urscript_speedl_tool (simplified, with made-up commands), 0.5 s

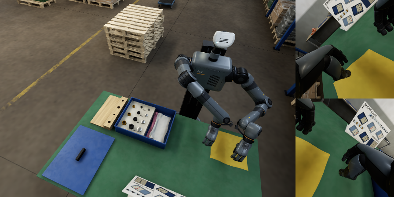R 470 1052 513, 0 100 1, -51 0 -86, 27, tips 17 25 123, 26 69 124, 6 69 124, -15 69 121. L 622 1055 423, -1 100 0, 51 0 86, 27, tips 17 -25 124, 25 -69 125, 6 -69 125, -15 -68 121. Base. Camera 1985, 2 76 65, 100 -3 0

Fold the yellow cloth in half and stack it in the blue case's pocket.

right: speedl(in_tool([0.000, -0.001, -0.001, 0.00, 0.00, 0.00]), a=5)
right: rq_move(183)
right: set_thumb([0.000, 0.000, 0.000])
right: set_index([0.000, 0.000, 0.000])
right: set_middle([0.000, 0.000, 0.000])
right: set_ring([0.000, 0.000, 0.000])
left: speedl(in_tool([0.000, 0.000, 0.000, 0.00, 0.00, 0.00]), a=5)
left: rq_move(184)
left: set_thumb([0.000, 0.000, 0.000])
left: set_index([0.000, 0.000, 0.000])
left: set_middle([0.000, 0.000, 0.000])
left: set_ring([0.000, 0.000, 0.000])
set_base([0.000, 0.000, 0.373])
